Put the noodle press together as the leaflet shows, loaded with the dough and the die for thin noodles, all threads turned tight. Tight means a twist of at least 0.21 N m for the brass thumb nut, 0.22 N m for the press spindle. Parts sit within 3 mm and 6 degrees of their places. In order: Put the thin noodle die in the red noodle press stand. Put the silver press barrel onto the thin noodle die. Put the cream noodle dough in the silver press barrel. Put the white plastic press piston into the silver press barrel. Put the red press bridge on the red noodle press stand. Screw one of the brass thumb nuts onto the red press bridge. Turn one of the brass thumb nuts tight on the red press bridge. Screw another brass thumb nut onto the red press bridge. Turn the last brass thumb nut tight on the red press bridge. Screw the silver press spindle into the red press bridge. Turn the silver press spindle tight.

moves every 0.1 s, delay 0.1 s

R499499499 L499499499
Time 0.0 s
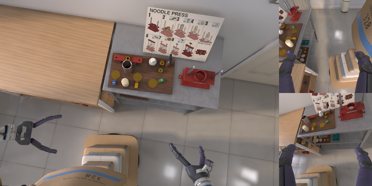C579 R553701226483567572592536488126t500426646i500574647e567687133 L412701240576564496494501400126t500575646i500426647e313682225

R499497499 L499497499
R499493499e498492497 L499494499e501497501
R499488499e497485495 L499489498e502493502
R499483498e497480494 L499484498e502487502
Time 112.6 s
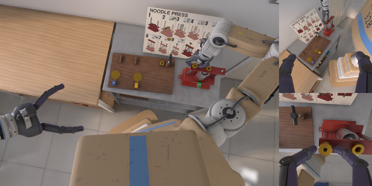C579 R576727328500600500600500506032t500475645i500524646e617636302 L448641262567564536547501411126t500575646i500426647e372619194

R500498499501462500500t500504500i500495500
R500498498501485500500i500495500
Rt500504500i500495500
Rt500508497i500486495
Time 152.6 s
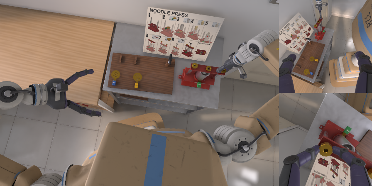C579 R613728322500600500401500489022t500481646i500520646e632638276 L464649275575565517521501402126t500575646i500426647e372627231

R499498499500563501500
R499498499500562501500
R499498499500564500500
R498497499500562500500e499500502
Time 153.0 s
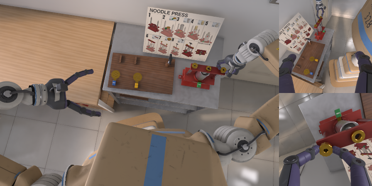C579 R613728322500600500430500571022t500481646i500520646e632639276 L464649275575564517521501402126t500575646i500426647e372627231

R499498499500562500500
R499498499501562500500
R499498499501564500500
R499498499500563500500
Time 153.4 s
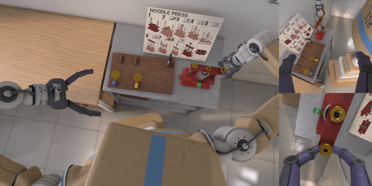C579 R613728322500600500511500599022t500481645i500520646e633640276 L464649275575564517521501402126t500575646i500426647e372627231

R499497499500559500500e499499502
R499498499500539500500
hold
hold
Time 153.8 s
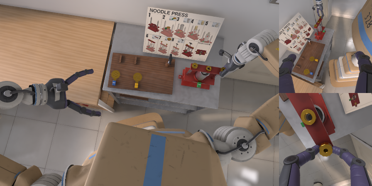C579 R613728322500600500562500578022t500481645i500520646e632639276 L464649275575564517521501402126t500575646i500426647e372627231

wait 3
Rt500514494i500479492
Rt500499500i500499500
Rt500498500i500502500
Rt500497500i500504500
Rt500495500i500505500
Rt500494500i500505500
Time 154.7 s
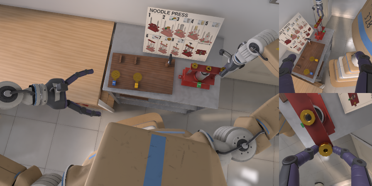C579 R613728322500600500562500578029t500477646i500523646e632639276 L464649275575564517521501402126t500575646i500426647e372627231

Rt500496500i500503500
hold
hold
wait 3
R500498499500487500500
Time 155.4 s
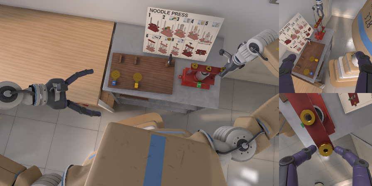C579 R613728322500600500562500578038t500472646i500527646e632639276 L464649275575564517521501402126t500575646i500426647e372627231

R500498499500464500500
R499498499500446500500
R499498499501438500500
R499498498501437500500e499496502 Le500501501
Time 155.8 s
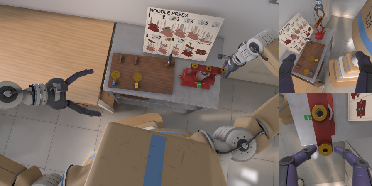C579 R613728322500600500512500599038t500472646i500527646e632639276 L464649275575564517521501402126t500575646i500426647e372627231

R499498498500438500500
R499498499500436500500
R499498499500437499500
R499498499500437499500
